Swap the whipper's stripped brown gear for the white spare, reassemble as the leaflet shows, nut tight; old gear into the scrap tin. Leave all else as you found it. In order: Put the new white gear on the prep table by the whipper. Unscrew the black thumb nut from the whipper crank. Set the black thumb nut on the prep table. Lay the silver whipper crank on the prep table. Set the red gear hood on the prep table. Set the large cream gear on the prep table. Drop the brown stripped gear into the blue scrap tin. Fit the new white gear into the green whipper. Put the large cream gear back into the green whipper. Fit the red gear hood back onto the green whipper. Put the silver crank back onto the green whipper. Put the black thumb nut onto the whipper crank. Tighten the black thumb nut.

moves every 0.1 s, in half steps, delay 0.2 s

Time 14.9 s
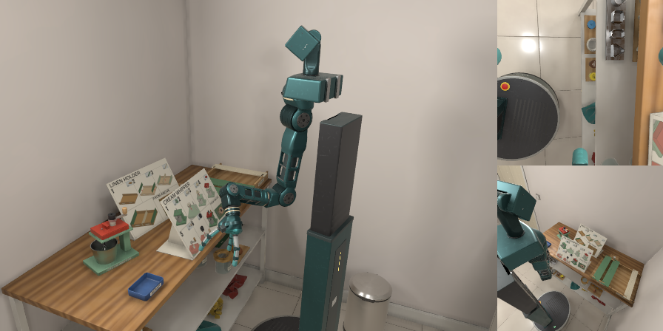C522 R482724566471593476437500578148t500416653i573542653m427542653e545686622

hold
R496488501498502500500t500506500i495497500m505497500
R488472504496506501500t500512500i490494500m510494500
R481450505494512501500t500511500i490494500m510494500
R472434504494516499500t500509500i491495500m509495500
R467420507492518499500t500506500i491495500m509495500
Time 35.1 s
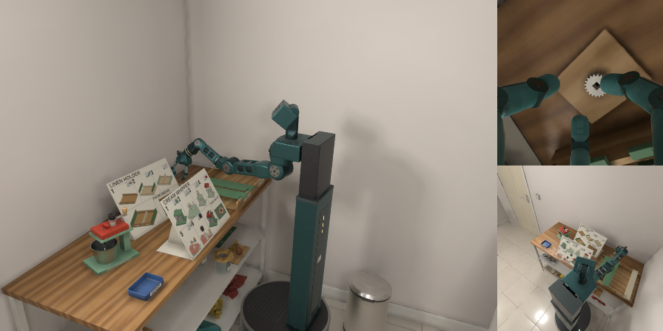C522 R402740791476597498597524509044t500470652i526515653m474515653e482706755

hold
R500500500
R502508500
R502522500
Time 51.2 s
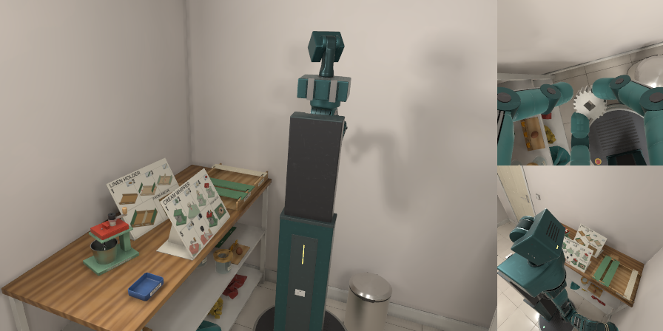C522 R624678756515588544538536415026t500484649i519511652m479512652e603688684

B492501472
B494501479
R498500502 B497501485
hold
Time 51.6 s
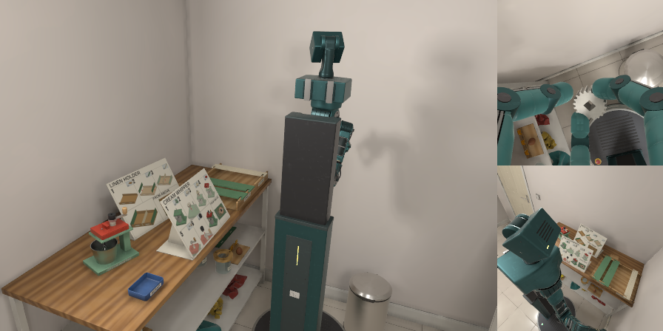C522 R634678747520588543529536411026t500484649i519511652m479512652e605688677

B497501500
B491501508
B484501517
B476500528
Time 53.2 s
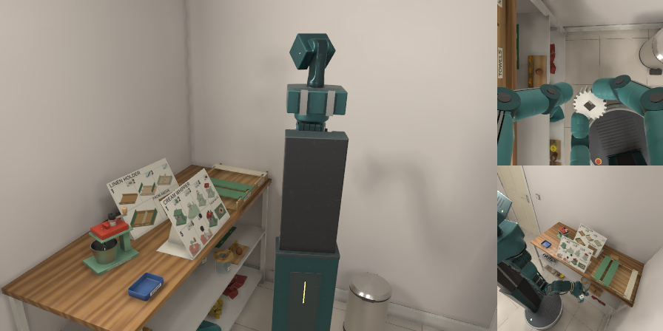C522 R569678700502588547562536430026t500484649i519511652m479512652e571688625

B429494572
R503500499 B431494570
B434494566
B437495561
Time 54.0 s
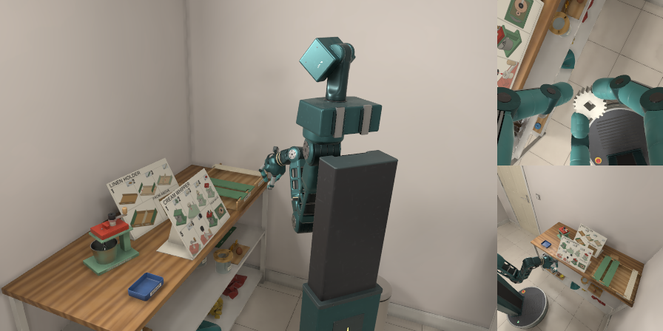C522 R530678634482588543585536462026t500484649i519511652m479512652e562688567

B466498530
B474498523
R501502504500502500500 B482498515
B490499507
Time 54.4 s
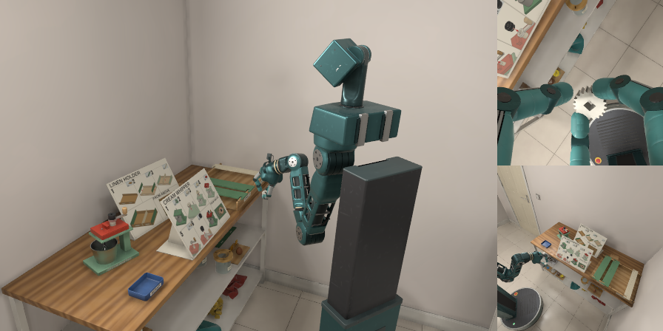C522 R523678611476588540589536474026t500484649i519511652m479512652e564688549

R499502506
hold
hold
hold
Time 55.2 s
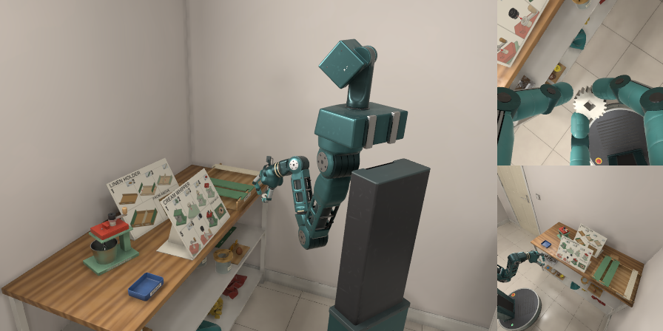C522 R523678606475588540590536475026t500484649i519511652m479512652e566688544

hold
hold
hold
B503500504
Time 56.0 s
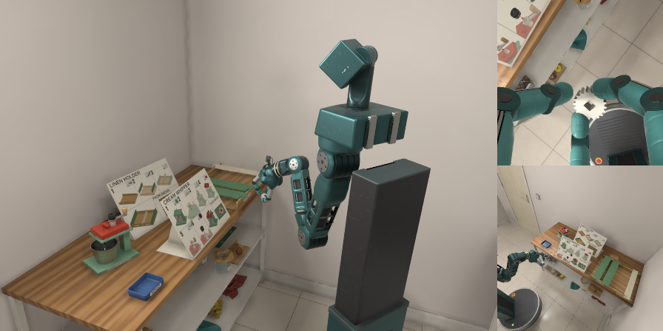C522 R522678606475588540590536476026t500484649i519511652m479512652e565688545

B551504566
B557505573
R495500498 B562506577
B566507580
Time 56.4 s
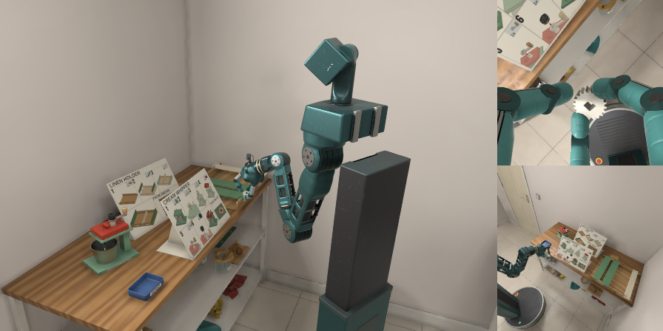C522 R499678612470588536592536488026t500484649i519511652m479512652e550688556

B569507580
B569507578
B568507575
B565506570
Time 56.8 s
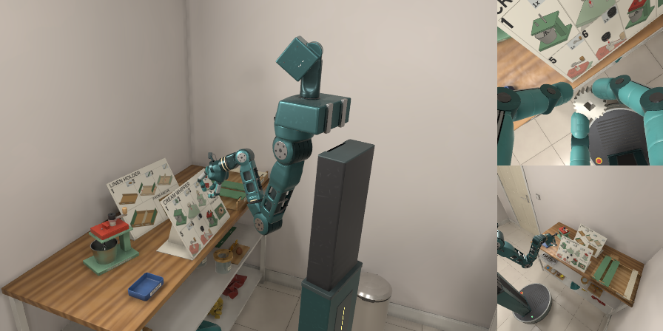C522 R460678611463588528593536509026t500484649i519511652m479512652e522688569

B559505562
R504498496 B553505556
B545504547
B536503536
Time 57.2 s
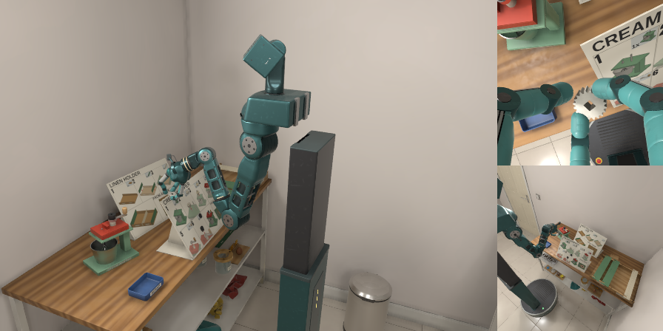C522 R422679604458589519589536529026t500484649i519511652m479512652e492688576

B526503524
R506496501 B515502514
R508496501
hold
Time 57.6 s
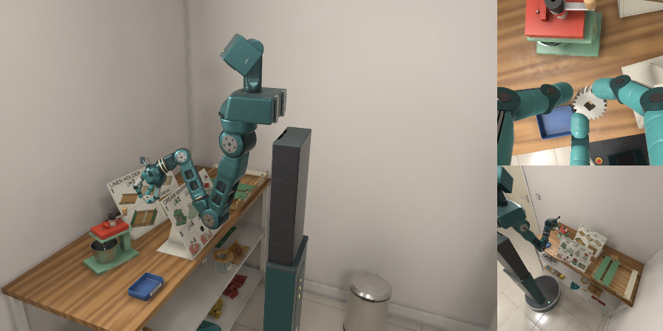C522 R401679596456589514584536540026t500484649i519511652m479512652e474688577

hold
hold
hold
hold
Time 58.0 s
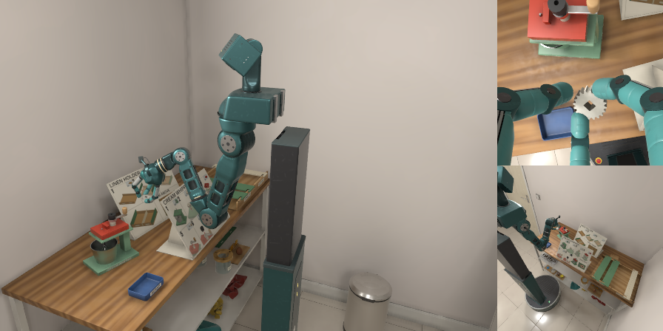C522 R401678596455588514584536540026t500484649i519511652m479512652e473688578

hold
hold
hold
hold
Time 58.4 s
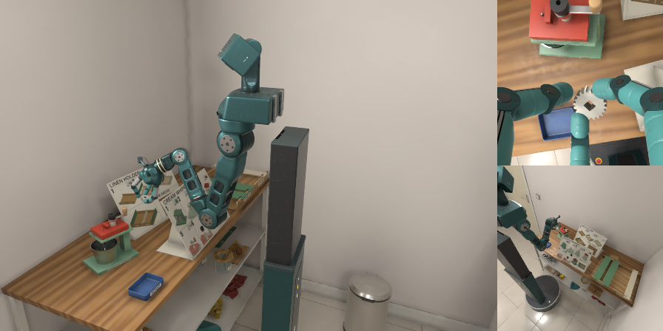C522 R400678596455588514584536541026t500484649i519511652m479512652e473688577

B500500500
hold
hold
hold
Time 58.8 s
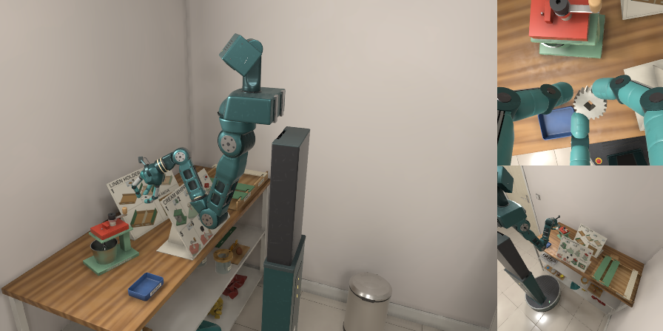C522 R400678596455588514584536541026t500484649i519511652m479512652e473688577

R500518500498504500500
R498540502496506497500
R494564501493510495500
R491582503491514494500
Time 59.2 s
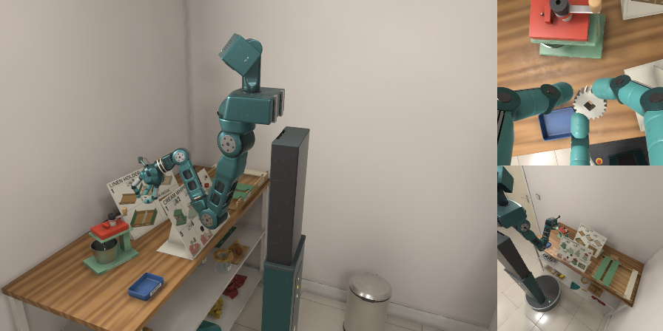C522 R400680596455588514584536540026t500484649i519511652m479512652e474689577

R491598503489518494500
R489606502489518492500
R489610502489518492500
R491610503487520494500
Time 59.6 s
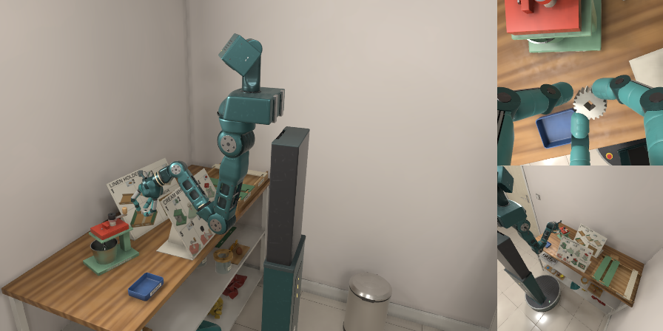C522 R399697596461591512589535529026t500484649i519511652m479512652e483691571

R491610503487520494500
R489610502489518492500
R489608502489518494500
R489604504489518494500
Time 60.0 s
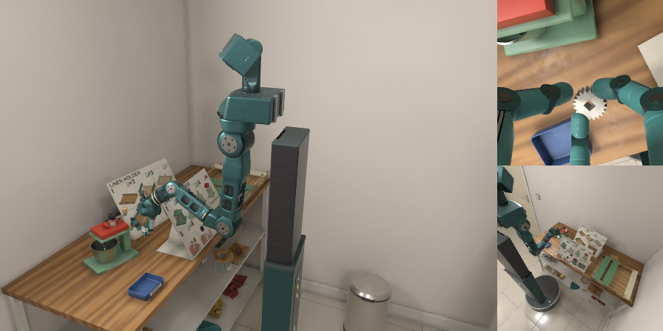C522 R397720597468594508594531513026t500484649i519511652m479512652e489692568

R491592503489516494500
R491576503493514495500
R494556501494510497500
R496540501496506499500
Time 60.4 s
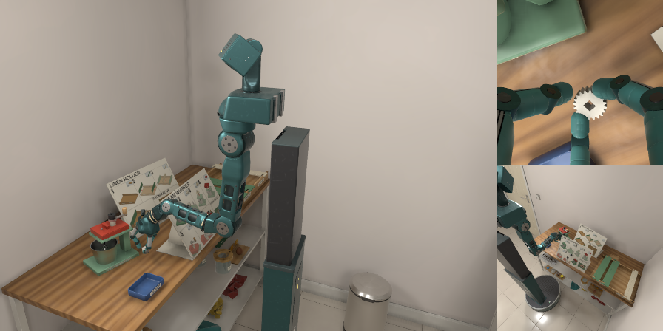C522 R395742597474597504597526498026t500484649i519511652m479512652e487692569

R500532500
R500528500i491495496
R500518500t500497500i495497497m506496497
R500508500t500491502i502501499m500500499
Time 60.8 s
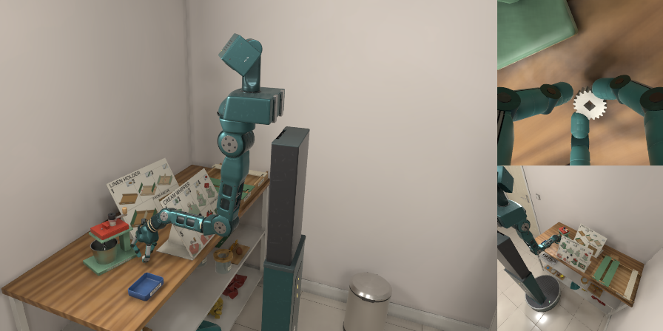C522 R394753597476597502597524492026t500484649i519511652m479512652e485691569

Rt500487503i506504501m495503501
Ri507504501m495503501
R500500500m495503501
Rm498501500
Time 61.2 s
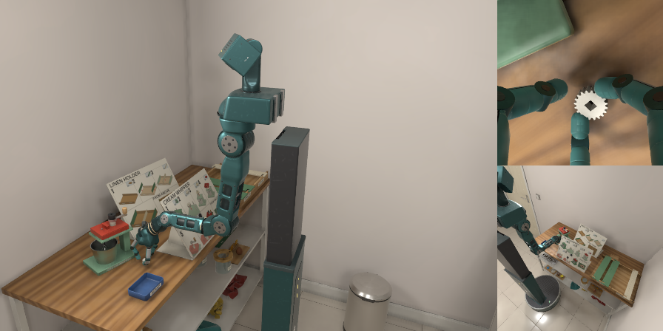C522 R394755597476597502597524493034t500475651i522513651m478513652e485691570

Ri501500500
hold
R500500502
hold
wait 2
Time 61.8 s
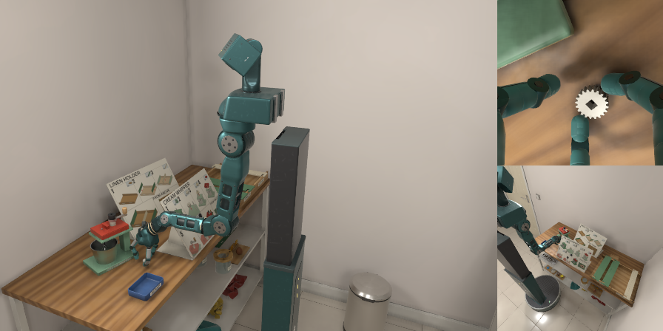C522 R394755597476597502597524493044t500470652i527515652m474515652e485691570

R500484500
R500466500t500502500i498499500m502499500
R500444502t500503499i497498499m503498499
R498428502500500498500t500506498i493496497m508496497
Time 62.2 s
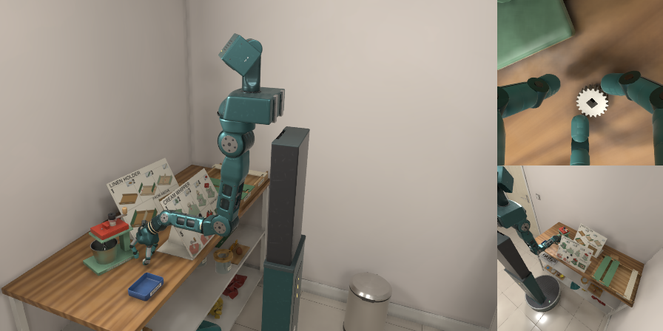C522 R394753598476597502597525493044t500470652i527515652m474515652e485691570

R494414501t500501500i499500500m501500500
R489404502500500498500t500502500i497498500m503498500
R489400502t500498501i502501502m497502502
R489400502499500496500t500498501m498501501
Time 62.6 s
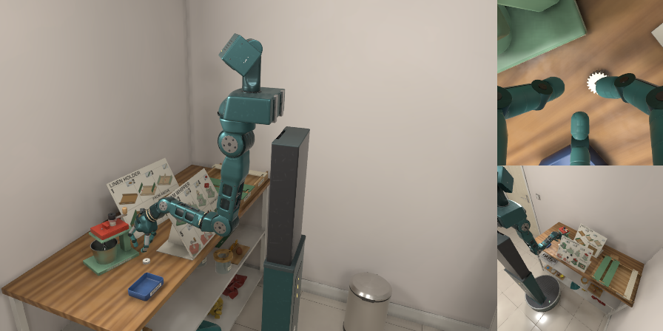C522 R393737598476597502597524493035t500474652i523513651m478513651e485691570

R491400503
R489400502
R489400502500500498500
R485402506501500496500
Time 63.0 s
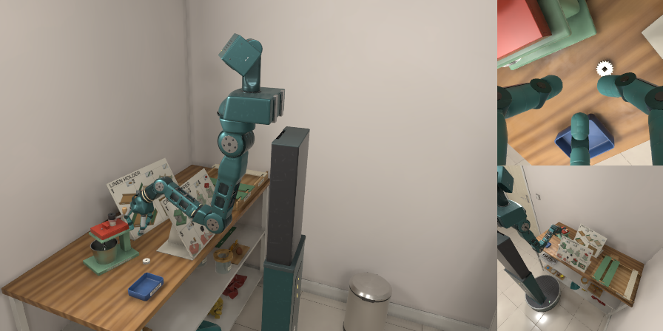C522 R391715598478597502597522493039t500472653i524514652m476514652e478690572

R466412511499500492500
R443428517498498488500
R421458524499498482500
R408482528497498479500
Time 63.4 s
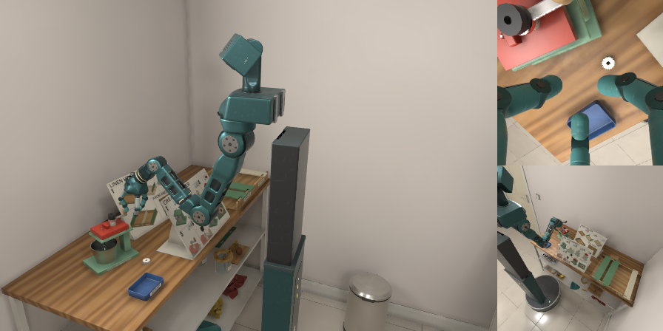C522 R386695600481598502598519493039t500472653i524514652m476514652e464685578

R411494526499498482500
R421500524500498486500
R445508515500498490500
R468514509499500494500
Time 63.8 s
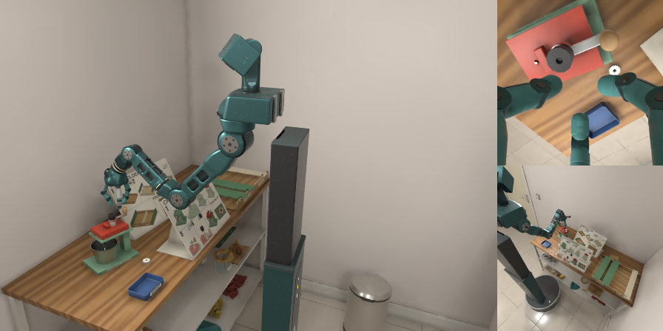C522 R368692606496600500600504494039t500472653i524514652m476514652e443671585

R485512504
hold
hold
hold
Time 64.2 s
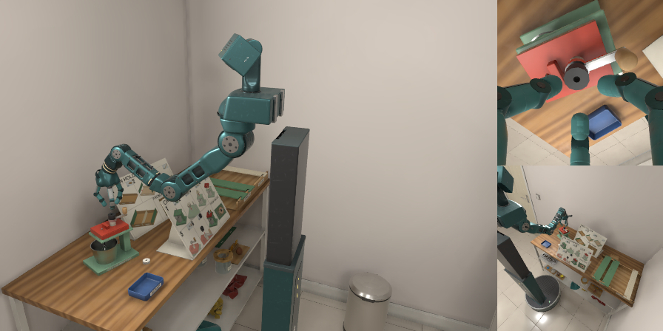C522 R362694607501600500600499494039t500472653i524514652m476514652e435664586

R500514500
R500530498500504500500
R499542496500506500500
R499548496502506500500
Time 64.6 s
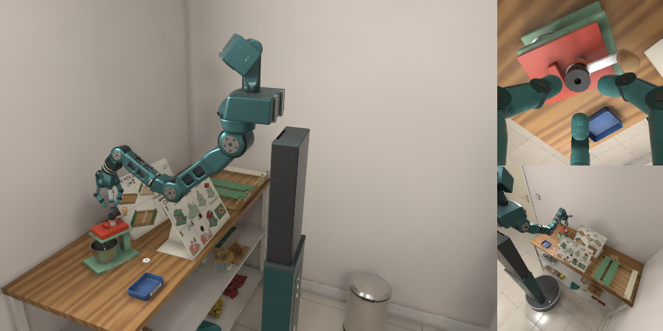C522 R362695607500600500600500494039t500472653i524514652m476514652e436664586

R498542498502506502500
R498534498500506502500t500503500i498499500m502499500
R500520498t500506500i496497500m504498500
R500508500500502500500
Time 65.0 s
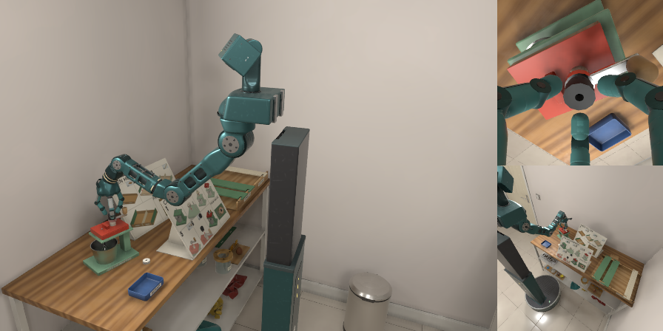C522 R361705606500600500599500489039t500472653i524514653m476514652e438667584

Rt500506500i495497500m504498500
R500500500t500501500i496497500m504498500
Rt500507497i492495496m508495496
Rt500518491i478487487m522487487
Rt500528484i468482476m532481476
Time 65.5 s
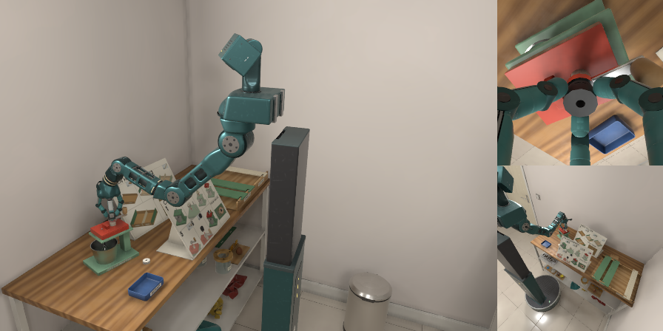C522 R361706606500600500599500488029t500478653i519511653m480512653e439668584

Ri468482476m532481476
R500498500500494500500t500529483i466480474m534480474
R502498500500458500500t500529482i466480473m535480473
R502498500500418500500
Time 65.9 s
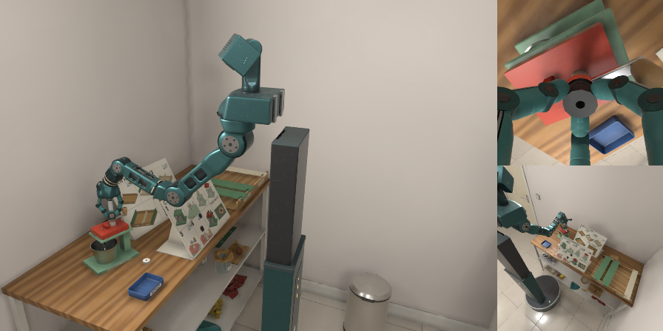C522 R361707606500600500599500489025t500480652i518510651m481511651e439668584

R500498500500398500500m534480474
R502498500500392500500
R502498500500392500500
R502498502500394500500
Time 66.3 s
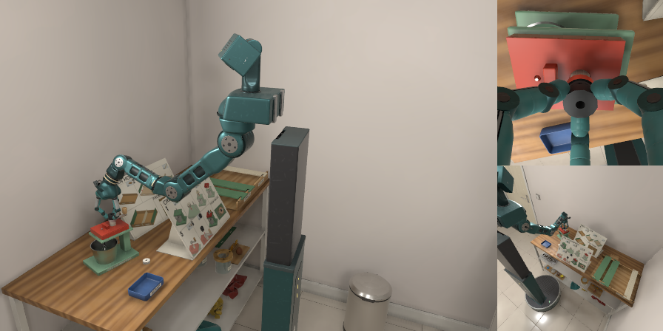C522 R361707606500600501589500545024t500480651i517510651m482511651e437665589

R502498500500404500500
R500498502500418500500
R500498502498432498500t500521489i474485483m526485483
R502498502500456498500t500506497i492495496m508495496
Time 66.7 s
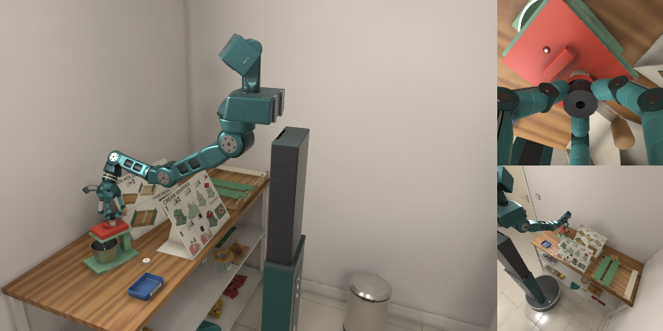C522 R361707606499600501536499593024t500480651i517510651m482511651e429653595

R502498500500480500500t500499500i501500500m499500500
Rt500499500
R500498502500506500500t500499500i501501500m499501500
R500500502500532500500t500499500i501501500m499501500
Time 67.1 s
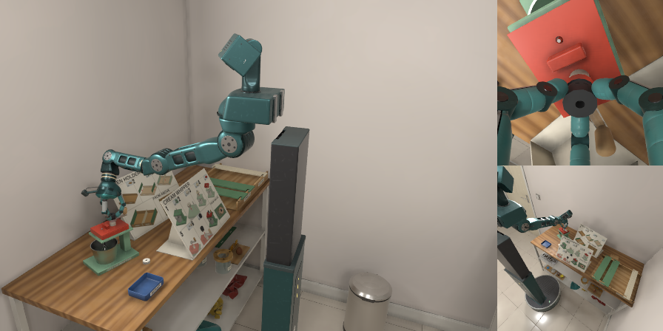C522 R361707606499600500509500600028t500478652i519511652m480512652e423640597

R500500500500556500500t500497500i503502500m497502500
R502500500500570500500t500498499
R502500500500584500500t500498499
R500502500500598500500t500498500i502501500
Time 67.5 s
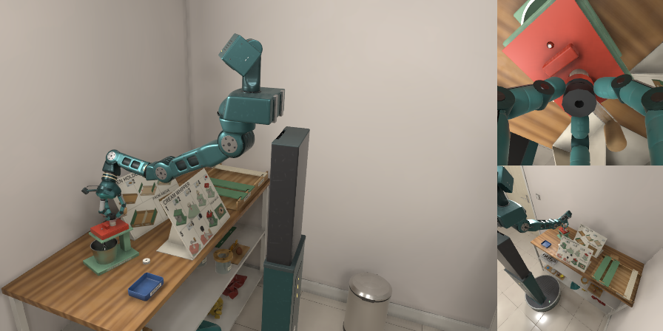C522 R361706606500600501536500593033t500475652i521512652m478513652e427648596

R500500498500606502500t500498501
R501500496500608502500i502501500
R501500496500606502500m499501501
R500500498500600500500t500502500i498499500m501499500
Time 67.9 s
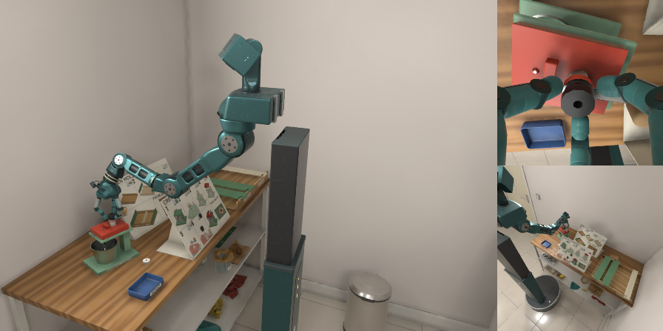C522 R361706607500600501589500545038t500473652i523513652m477514652e436662591

R500500498500566500500t500505500i497498500m503498500
R498500500500526500500m504498500
R500500500500506500500t500504500i497498500m504498500
R500500500500494500500t500503500i497498500m504498500
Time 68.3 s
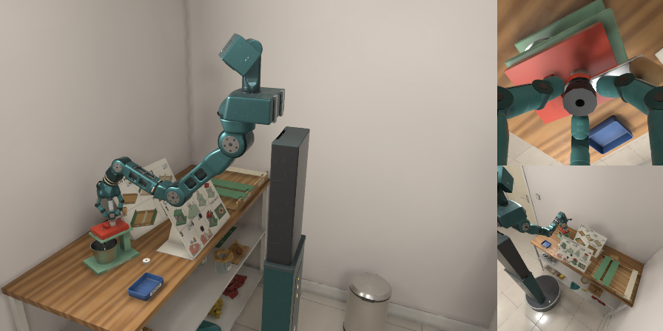C522 R361706606500600500599501488034t500476652i522513652m478513652e439668584

R502500500500456500500i497498500m499500500
R502500500500416498500t500508497i490494496m511494495
R500500500500396498500t500517492i481489489m520488488
R500500500500392500500t500523487i475485483m527484482
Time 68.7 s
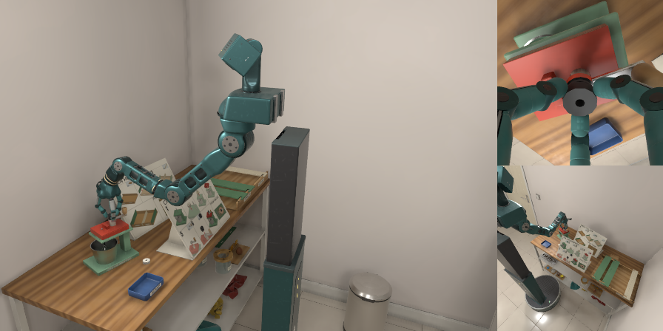C522 R362706606500600500600500508029t500477653i519511652m480512652e439668585

R500500500500392500500t500523487i475485483m527484482
R500498500500396500500t500523487i474485483m527484482
R500498500498408500500t500524486i473484481m529483480
R500498502498418500500t500525486i471483480m530482479
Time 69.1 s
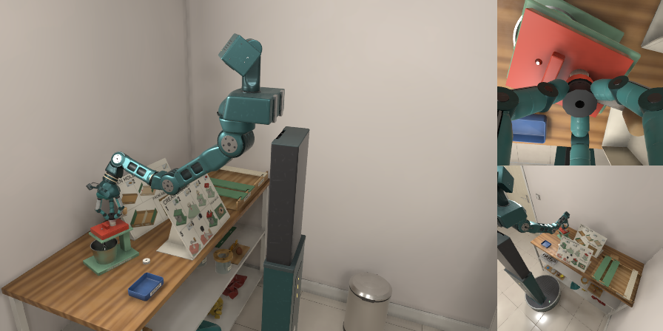C522 R361707606500600501564499577025t500480651i517510651m482511651e434660592

R500498502500432500500t500518491i479487487m523487487
R500498500500458500500t500506498i493496497m507496497
R500498500500482500500t500499500i501500500m499500500
Rt500499500i501501500
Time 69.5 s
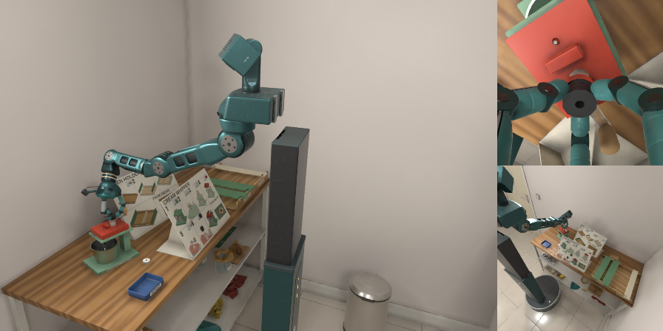C522 R361707606500600500514500599025t500479651i517510651m482511651e425643597

R500500500500506500500t500499500i501501500m499501500
R500500500500532500500t500498500i502501500m499501500
R502500500500556500500t500497499m498501499
R502500500500570500500i502501500
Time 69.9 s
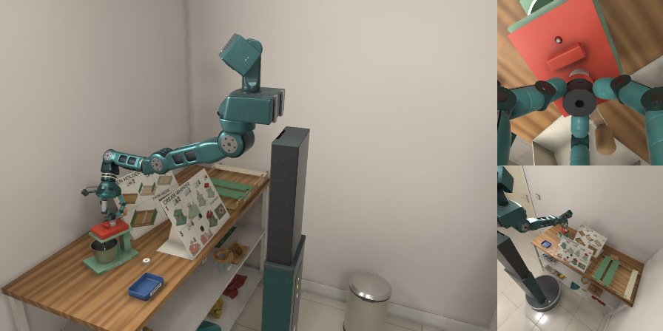C522 R361706606500600500514500599030t500477652i520511651m479512652e423640597

R502500500500584500500i502501500m499501500
R500500500500598500500t500498501i502501501m498501501
R500502498500606502500i502501501
R500500498500606502500i502501501m498501501
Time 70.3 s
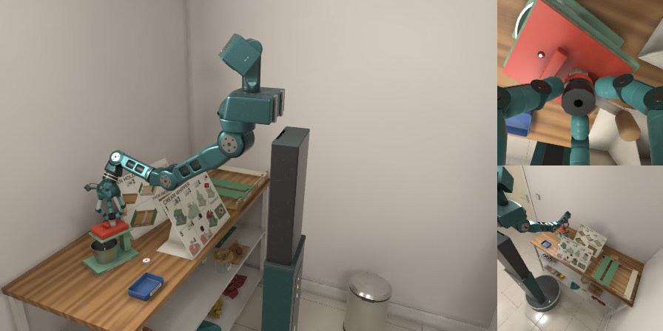C522 R362706607500600500565500576035t500474651i522513652m478513651e431656594

R501500496500606500500t500499500i502501500
R500500498500600500500t500502500i498499500m501499500
R498500498500566502500t500504500i496498500m504498500
R498500500502526500500
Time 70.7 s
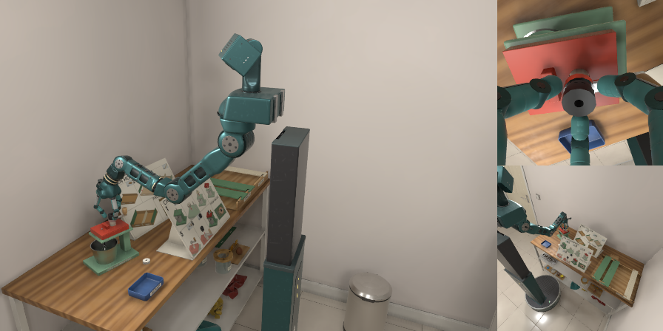C522 R361706606500600500600500508039t500472652i524514652m476514652e438666587

R500500500502506498500t500504500i496498500m504498500
R502500500500494498500t500502500i499500500m501499500
R502502500500456500500t500506497i490494495m509495496
R502502500500416500500t500516492i478487487m521488488
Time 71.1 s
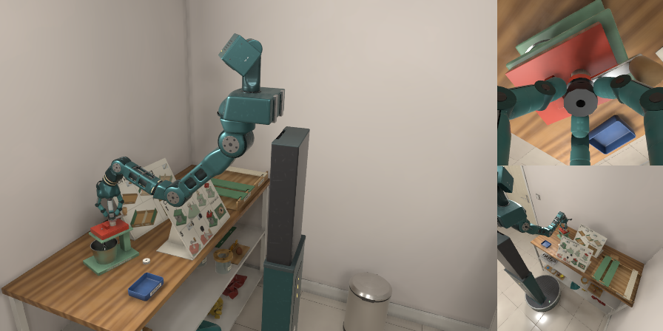C522 R361706606500600501599500487030t500477652i520512653m479512652e439668584

R500500500500396500500t500525486i468482477m531482478
R500498500500392498500t500528484i467481475m533481475
R500498500500394500500i467481474m533481475
R500498500498396500500
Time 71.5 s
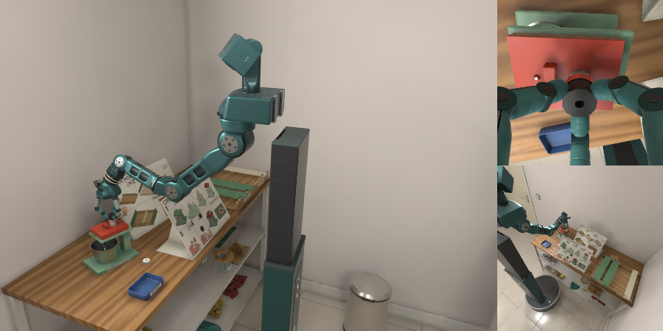C522 R361707606500600501589500546025t500479651i517510651m482510651e437665588

R500498500498406500500
R500498502500418500500
R500498502500432500500t500520490i475485484m525486484
R500498500500458500500t500506498i492495497m508495497
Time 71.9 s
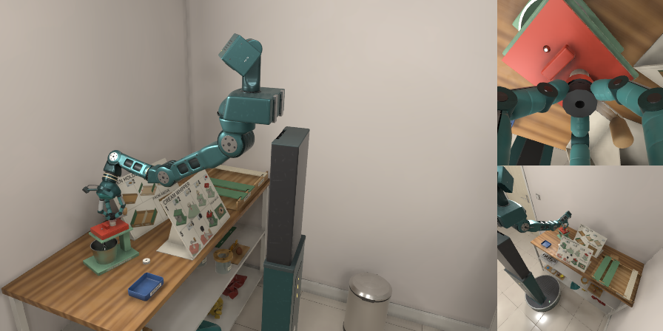C522 R361707606500600500535500594024t500479651i517510651m482510651e429652595

R500498500500482500500t500499500i501500500m499500500
Rt500499500
Rt500499499i501501499m499501499
Rt500498499i501501499m499501499
